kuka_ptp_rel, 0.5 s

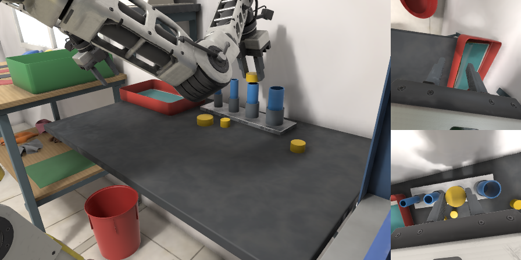R joints 43 32 -16 80 28 -95 24, 578 -376 138, 36 -13 -93, -33 -95 0, 39. L joints 100 29 -125 94 -111 42 -30, 549 110 105, 44 -15 -88, 83 -29 47, 45. Torso joints 403. Base. Camera -212 -583 335, 82 41 -41, 43 -90 -4

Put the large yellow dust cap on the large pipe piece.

R: PTP_REL {A1 -0.65, A2 -0.11, A3 -0.02, A4 -0.32, A5 -0.19, A6 0.92, A7 -0.03}
R: GRIP(29.1)
